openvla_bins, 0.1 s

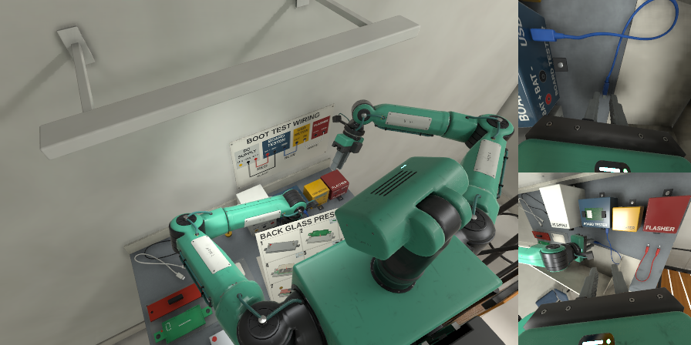R 280 -24 1079, -29 84 46, 74 -12 67, 26. L 136 251 1182, 8 71 70, 30 65 -69, 20. Base. Camera 1108, -5 -64 -77

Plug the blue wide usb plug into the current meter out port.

128 128 128 128 128 128 61 128 128 129 128 128 128 45 128 128 128
